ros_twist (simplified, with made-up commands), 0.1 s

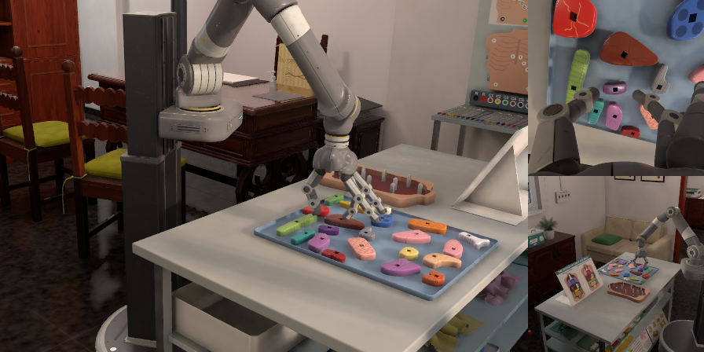R 507 -294 886, 0 0 -100, 98 -18 0, 57, tips 0 -41 176, 30 125 157, 0 40 178, -30 122 159. Base. Camera 596 -1759 1450, -17 93 -31, 98 19 4

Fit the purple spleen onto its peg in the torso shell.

twist: {linear: {x: -0.003, y: -0.008, z: -0.018}, angular: {x: 0.02, y: 0.00, z: 0.05}}
gripper: {position: 0.060}
thumb: {thumb_x: 0.000, thumb_y: 0.000, thumb_z: 0.000}
index: {index_x: 0.000, index_y: 0.000, index_z: 0.000}
middle: {middle_x: 0.000, middle_y: 0.000, middle_z: 0.000}
ring: {ring_x: 0.000, ring_y: 0.000, ring_z: 0.000}
cmd_vel: {linear: {x: 0.000, y: 0.000}, angular: {z: 0.00}}
